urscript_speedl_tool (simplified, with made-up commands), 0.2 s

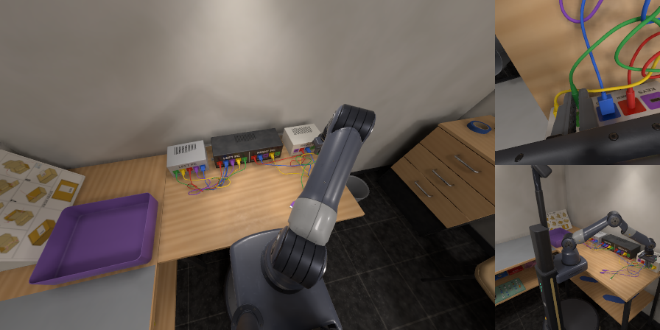R 400 710 637, -3 99 17, -97 0 -22, 7. Base. Head -12 53. Camera 770, 0 80 61, 100 0 0

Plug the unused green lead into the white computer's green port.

speedl(in_tool([-0.003, 0.003, 0.006, 0.00, 0.00, 0.00]), a=5)
rq_move(254)
set_base([0.000, 0.000, 0.00])
set_head([0.00, 0.00])
